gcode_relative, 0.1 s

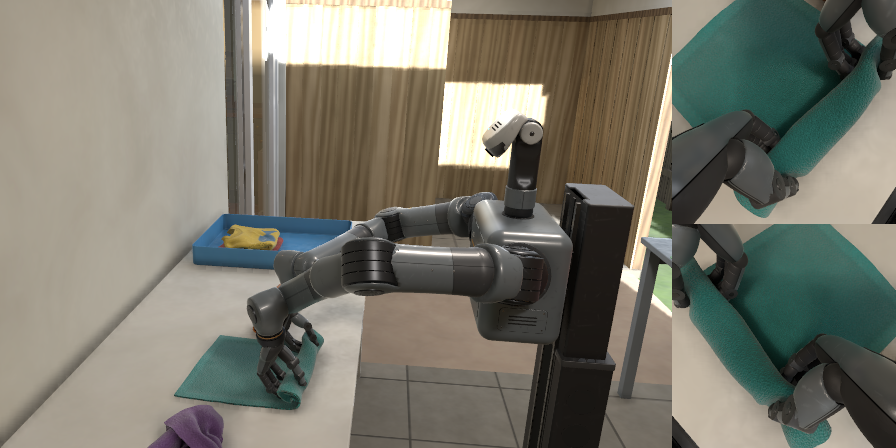R 521 -83 837, -67 3 -74, 73 25 -64, 14, tips 16 29 124, 25 60 125, 6 58 125, -13 52 121. L 523 87 836, -67 2 -74, -70 30 65, 15, tips 16 -31 124, 25 -63 125, 6 -63 125, -14 -63 121. Base. Camera 321 1264 1605, 10 -95 -30, -99 -11 3

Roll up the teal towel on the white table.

T1 G91 G1 X0.7 Y0.0 Z0.4 A-0.5 B-2.0 C0.0 S10.0
T1 M100 (index) 0.0 1.9 0.0
T1 M100 (middle) 0.0 2.3 0.3
T1 M100 (ring) 0.0 2.8 0.0
T2 G91 G1 X0.0 Y0.0 Z0.0 A0.0 B0.0 C0.0 S14.5
